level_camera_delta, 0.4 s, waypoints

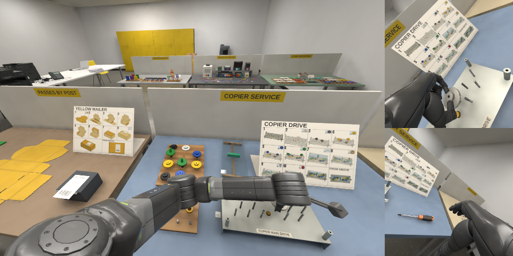R 567 387 -31, 24 91 34, 52 -42 74, 96, tips 15 -12 123, 21 106 124, 4 106 125, -13 107 122, -28 104 102. L 296 507 297, 0 100 0, -53 0 -85, 9, tips 18 -30 106, 19 -63 108, 6 -45 62, -10 -42 56, -22 -42 51. Base. Head 38 30. Camera 609, -1 52 85, 100 3 0

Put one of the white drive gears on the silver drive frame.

R500500500t500500500r500500500 L500506500500500500491t500495498i501508496m500500500r500500500l501501500
